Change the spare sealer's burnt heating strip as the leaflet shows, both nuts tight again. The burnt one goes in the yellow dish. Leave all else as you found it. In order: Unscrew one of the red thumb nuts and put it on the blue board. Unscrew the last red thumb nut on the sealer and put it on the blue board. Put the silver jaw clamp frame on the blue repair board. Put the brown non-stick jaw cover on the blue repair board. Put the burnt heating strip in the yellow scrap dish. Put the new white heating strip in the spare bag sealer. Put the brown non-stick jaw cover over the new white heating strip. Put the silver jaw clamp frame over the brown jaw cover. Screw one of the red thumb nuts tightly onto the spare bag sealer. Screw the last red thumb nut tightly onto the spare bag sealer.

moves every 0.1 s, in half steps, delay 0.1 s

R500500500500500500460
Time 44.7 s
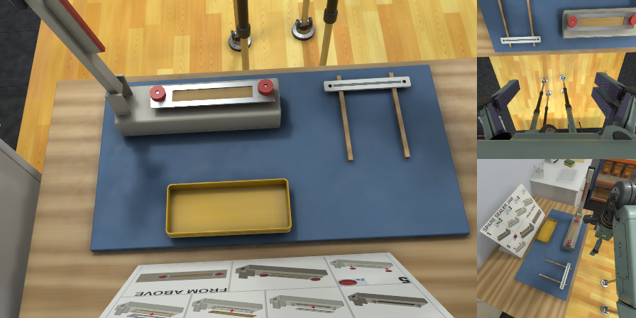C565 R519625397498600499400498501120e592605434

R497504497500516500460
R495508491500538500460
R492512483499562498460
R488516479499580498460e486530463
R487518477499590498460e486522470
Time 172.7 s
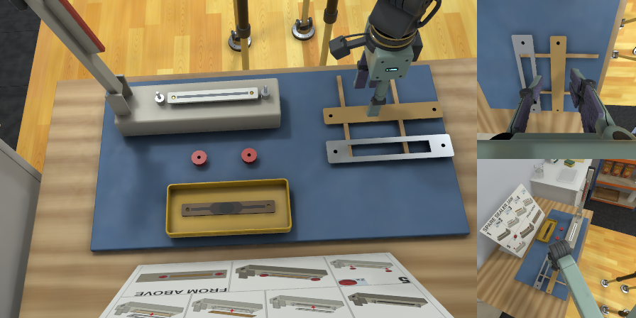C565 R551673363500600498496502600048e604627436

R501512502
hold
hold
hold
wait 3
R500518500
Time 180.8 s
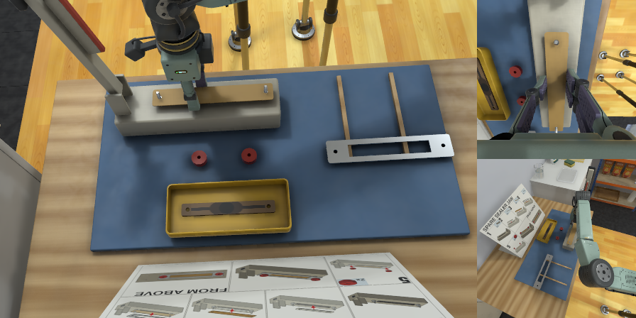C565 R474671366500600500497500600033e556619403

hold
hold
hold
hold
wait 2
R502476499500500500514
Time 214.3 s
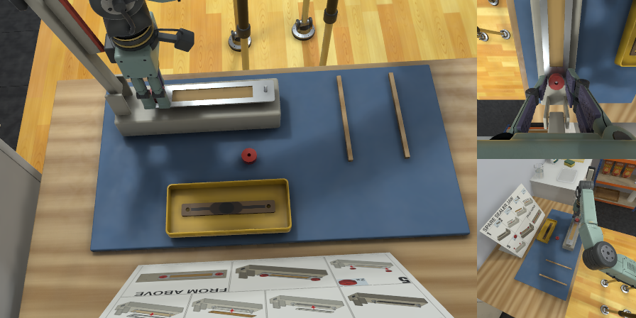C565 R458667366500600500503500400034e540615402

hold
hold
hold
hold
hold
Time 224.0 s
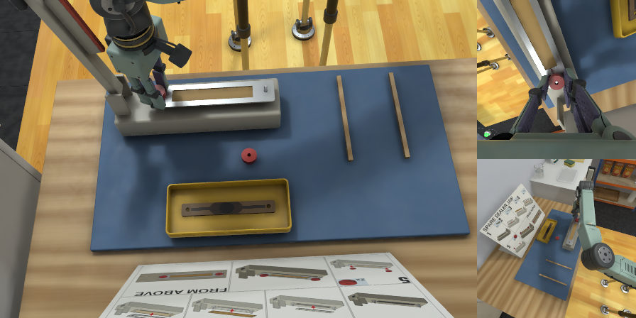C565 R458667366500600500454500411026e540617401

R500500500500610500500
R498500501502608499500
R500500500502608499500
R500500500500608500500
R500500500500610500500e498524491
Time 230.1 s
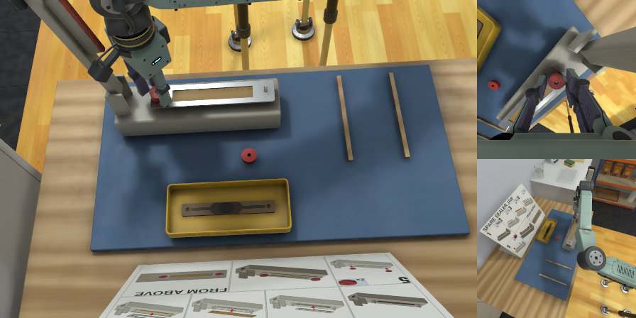C565 R458667366500600500430500572034e540627397

R500500500500416500500
R500498500500396500500
R500500500500390500500
R500500500500394500500
R500500500500392500500
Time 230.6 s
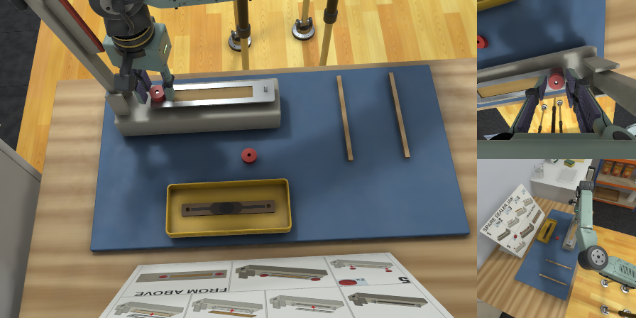C565 R458667366500600500400500508034e540624398

R500500500500392500500
R500500500498392501500e504488505
R500500500498390501500
R500500500501392502500
R500498500501390502500
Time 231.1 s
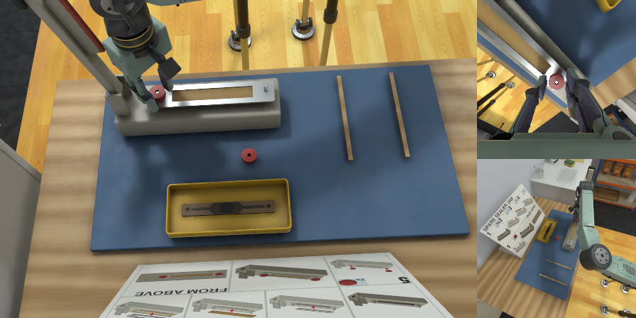C565 R458667366500600500438500421034e540620400

R500500500500400500500
R500500500500438500500
R500500500500478500500
R500500500500496500500
hold
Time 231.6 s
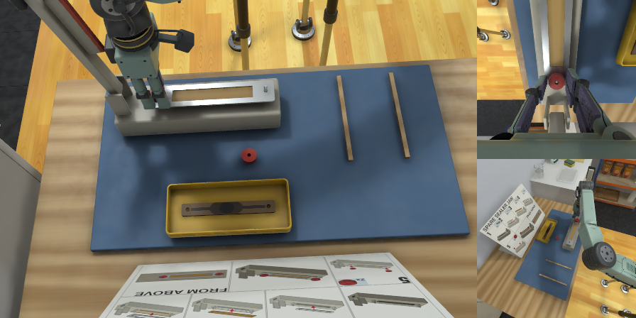C565 R458667366500600500502500400034e540615401

R500500500500500500488
hold
hold
hold
hold
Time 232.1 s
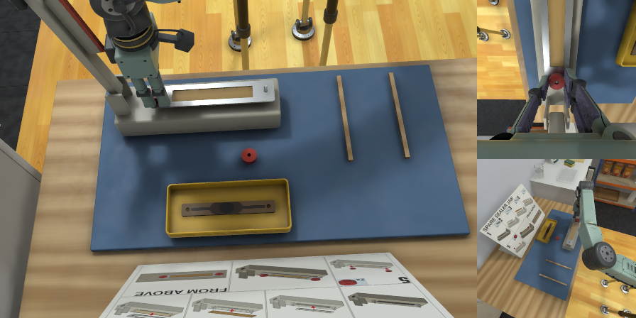C565 R458667366500600500503500400026e540615402

R500500500500500500495
R500500500500508500500
R500500500500544500500
R500500500500586500500
R500500500500604500500
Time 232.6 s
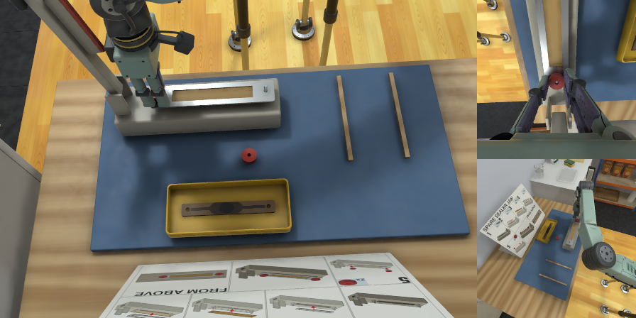C565 R458667366500600500490500401026e540616401

R500500500500606500500
R500500500500606500500
R500500500500610500500
R500500500500610500500e498526491
R499500498500608500500
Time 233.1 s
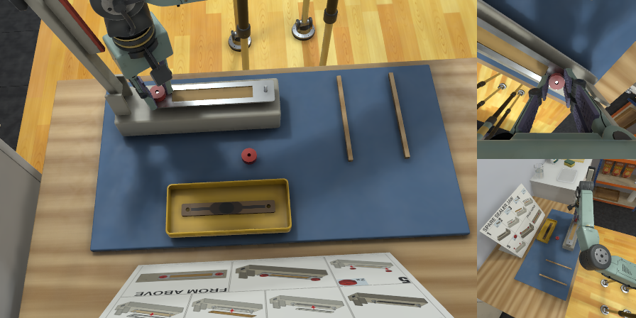C565 R458667366500600500411500454026e541621399

R499500498500610500500
R499500498500608500500
R500500500500608500500
R500500500500602500500
R500500500500564500500
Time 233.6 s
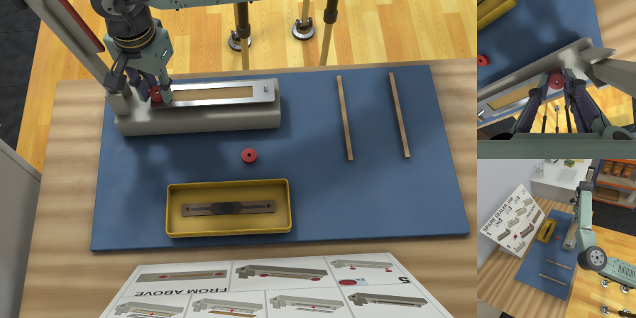C565 R458667366500600500413500549026e540626398

R498500501499524498500
hold
R498500501500500500500
R500500500500500500515
R500500500500500500508
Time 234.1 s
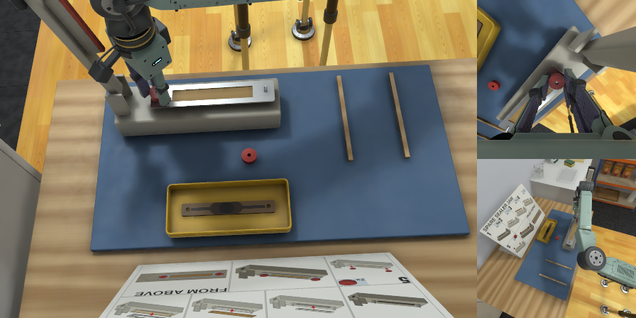C565 R458667366500600500431500572026e540627398

hold
hold
R500500500500492500500
R500500500500456500500
R500500500500416500500
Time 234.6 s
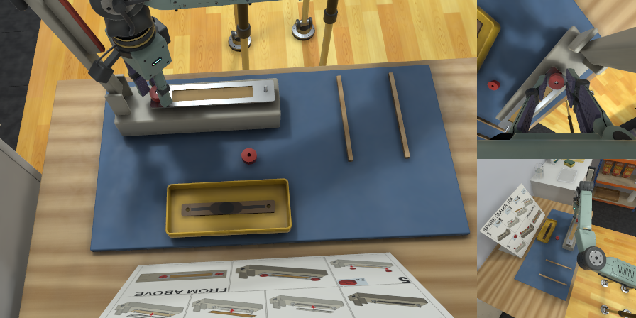C565 R458667366500600500429500571034e540627398

R500500500500394500500
R500500500500392500500e500490503
R500500500500390500500
R500500500500392500500
R500500500500392500500
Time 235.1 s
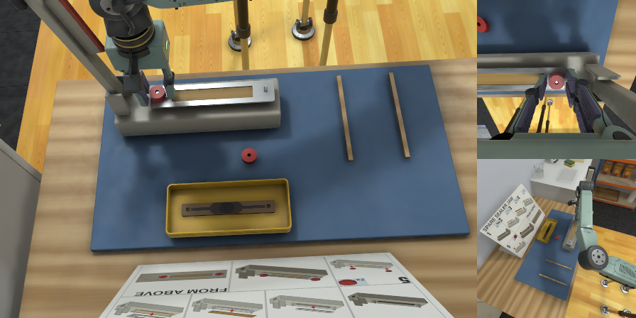C565 R458667366500600500401500489034e540624399

R500500500498394501500
R500500500498390501500
R500500500500392500500
R500498500501392502500
R500498500501400502500e498486504
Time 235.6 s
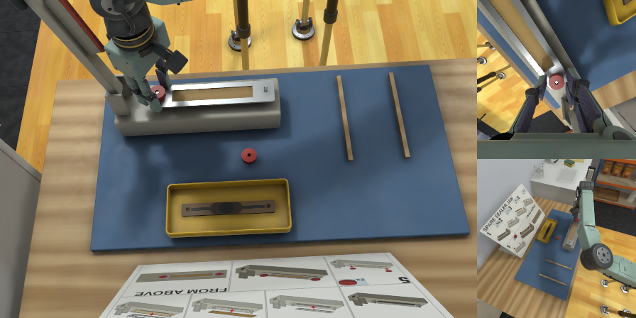C565 R458667366501600500456500410034e540618400

R500500500500438500500
R500502500500476500500
hold
hold
R500500500500502500488
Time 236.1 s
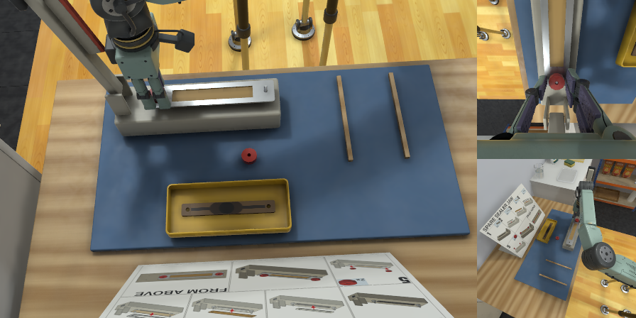C565 R458667366500600500503500400034e540616401

hold
hold
hold
hold
hold
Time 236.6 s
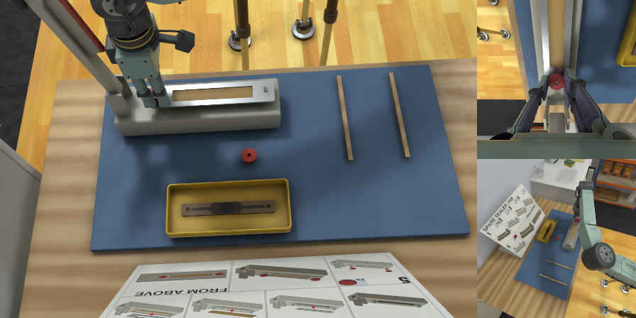C565 R458667366500600500502500400026e540616401

R500498500500506500495
R500498500500544500500
R500498500500584500500
R500498500500604500500
R500498500500606500500
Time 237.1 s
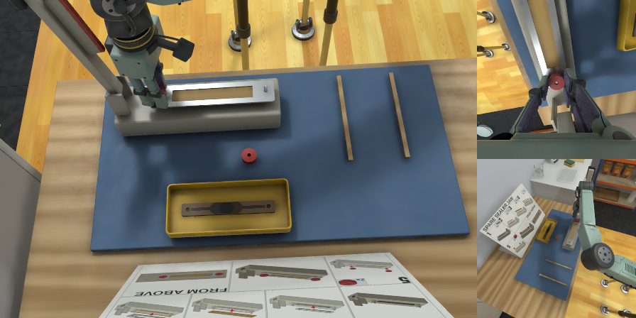C565 R458667366500600500471500404026e541618401

R500498500500610500500
R500498500500610500500
R500498500500608500500
R500498500500608500500
R500498500500608500500
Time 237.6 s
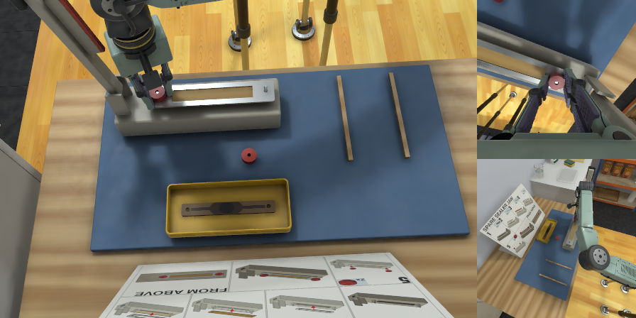C565 R458668366500600500404500472026e540623399

R500498500500608500500e497522493
R500498500500608500500
R500498500500602500500e499506498
R500498500500566500500
hold
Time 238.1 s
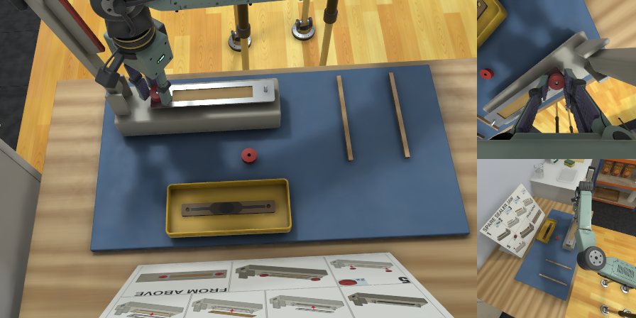C565 R458668366500600500423500564026e540627398

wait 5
R500496500
hold
hold
R500496500500500500514
R500496500500500500508
hold
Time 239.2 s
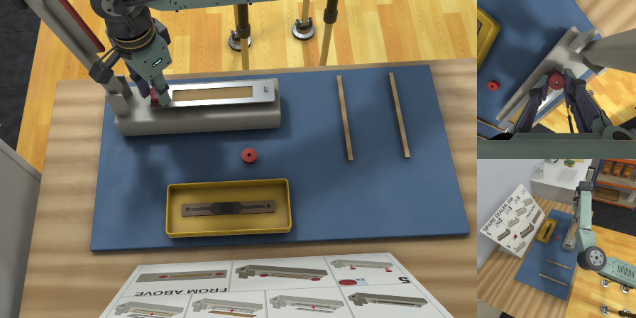C565 R458668366500600500430500572026e540627398

hold
hold
hold
R500502500500476500500
R500500500500434500500
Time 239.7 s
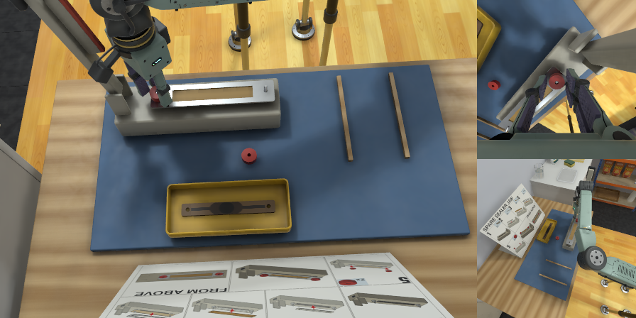C565 R458667366500600500430500572034e540626398

R500500500500404500500
R498500501500394500500
R500500500500390500500
R501500502500390500500
R500500500500392500500
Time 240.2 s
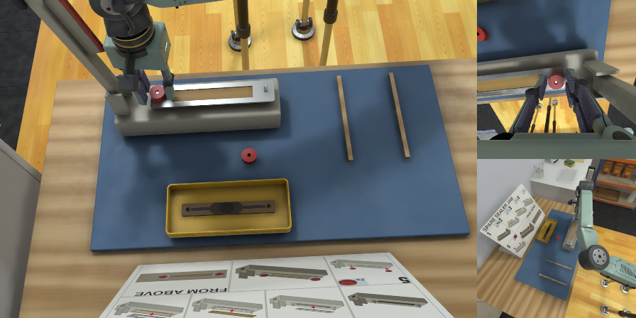C565 R458667366500600500400500499034e540622399

R500500500500392500500
R500500500500390500500
R501500502500390500500
R500498500500390500500
R500500500500390500500
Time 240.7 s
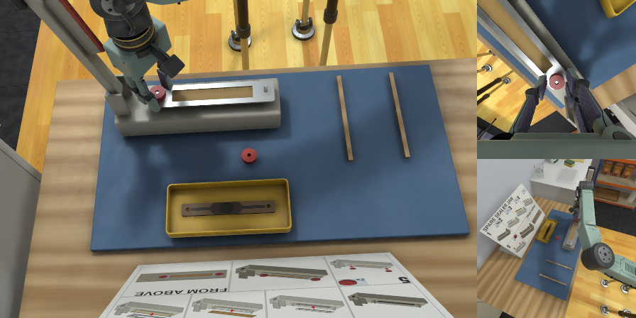C565 R458667366500600500446500416034e540617401

R500500500498416501500
R500500500500460500500
hold
hold
hold
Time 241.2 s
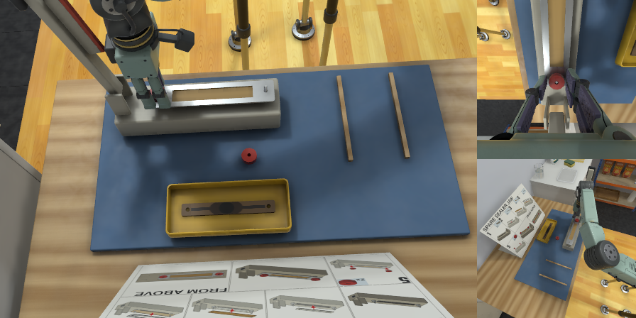C565 R458667366500600500503500400034e540613403

hold
hold
hold
R500502500
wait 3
R500500500500500500488
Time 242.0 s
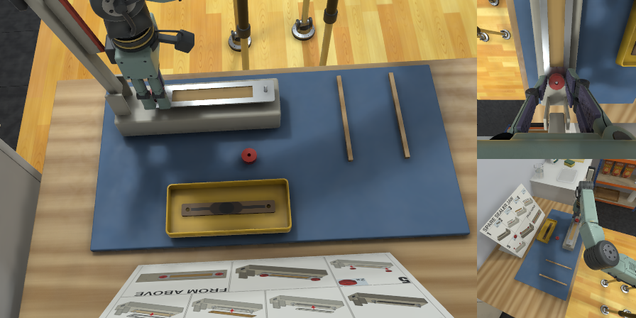C565 R458667366500600500502500400034e540613403

hold
hold
hold
hold
R500498500498500501495
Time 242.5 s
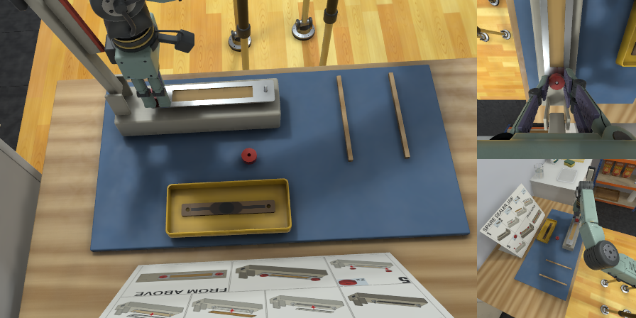C565 R458667366500600501502500400026e540613403

R500498500500524500500
R500500500500566500500
R500500500500596500500
R500500500500606500500
R500498500500606500500e501528489
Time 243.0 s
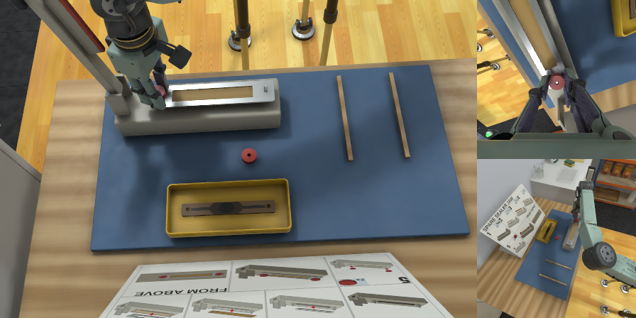C565 R458667366500600500453500412026e540615402

R500500500500610500500
R500500500500608500500
R500500500500608500500
R500500500500610500500
R500500500500610500500
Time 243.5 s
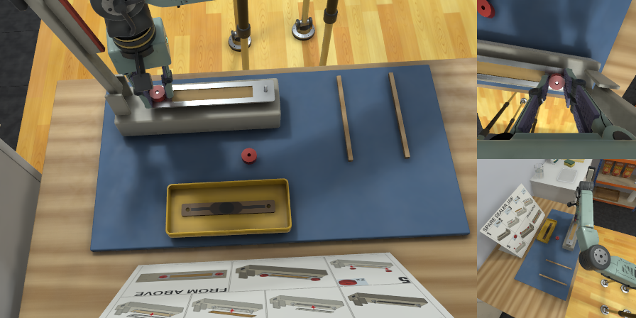C565 R458668366500600500400500491026e541621399

R500500500502610499500
R498500501502610499500
R498498501500584500500
R498498501500542500500
R500498500500512500500
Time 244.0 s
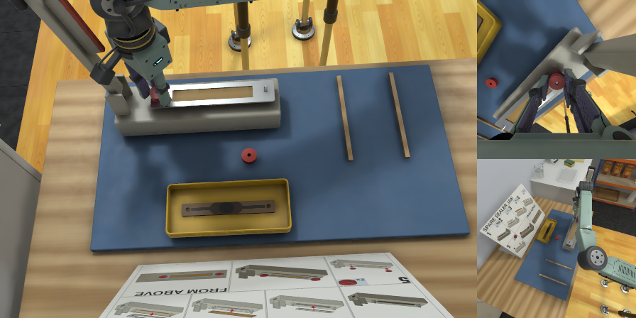C565 R458668366500600500429500571026e540625398

hold
hold
R498498501500498500514
R498498501500500500508
R500500500500500500500
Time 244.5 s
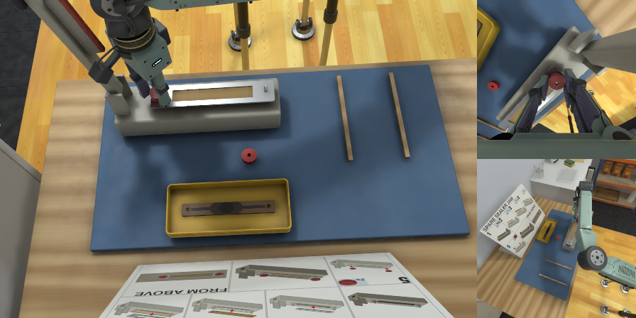C565 R458667366500600500430500572029e540626398

hold
R502500499500476500500
R500498500500434500500
R500498500500402500500
R500498500500392500500e501488504
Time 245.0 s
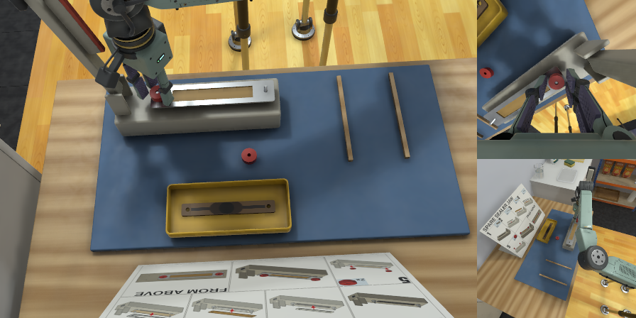C565 R458667366500600500412500547034e540625398

R501500502500392500500
R500500500500390500500
R500498500500392500500
R500498500500392500500
R500498500500392500500
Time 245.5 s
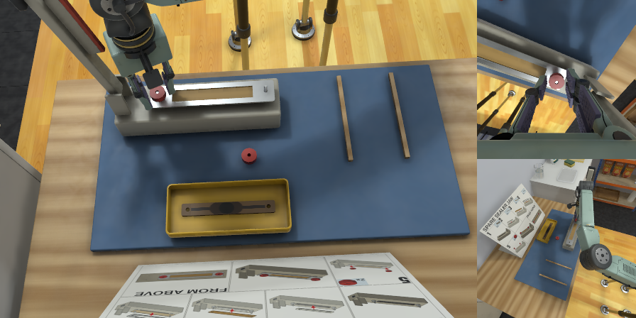C565 R458667366500600500413500451034e540620400

R500498500500392500500
R500498500500392500500
R500500500500392500500e501482507
R500500500498416501500
R500500500500458500500
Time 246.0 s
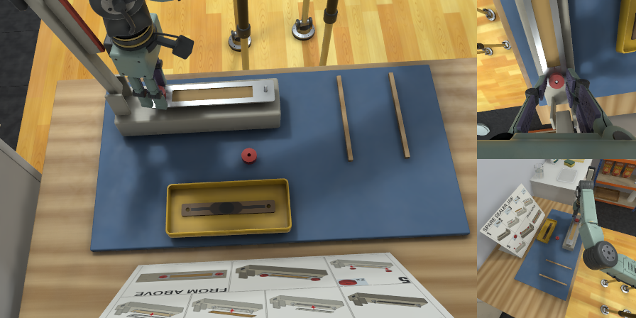C565 R458667366500600500492500400034e540614402

R500500500500488500500
R500500500
hold
R500498500500500500488
hold
R500500500
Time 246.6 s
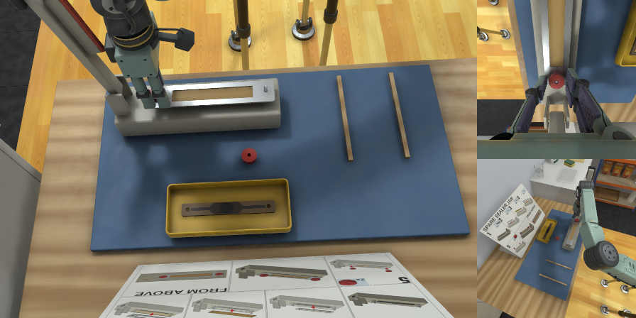C565 R458667366500600500503500400034e540613403

hold
hold
hold
R500502500500524500495
R500502500500566500500
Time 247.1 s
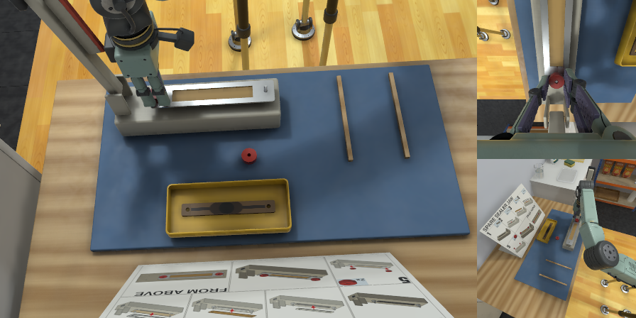C565 R458667366500600500503500400026e540613403

R500502500500598500500
R500502500500608500500
R500504500500608500500
R500504500500608500500
R500504500502608499500
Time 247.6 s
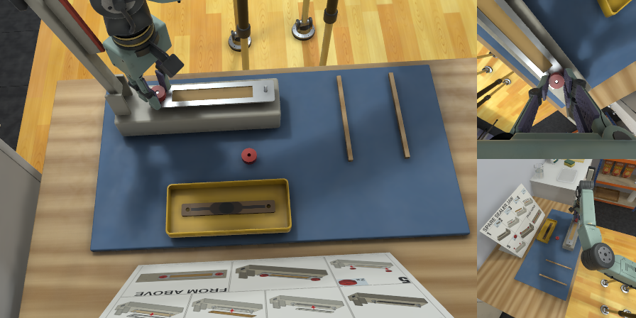C565 R458667366500600500429500430026e541618401

R500506500502608499500
R500506500500608500500
R498506501500612500500e498528491
R500506503500612500500
R500506500502612499500
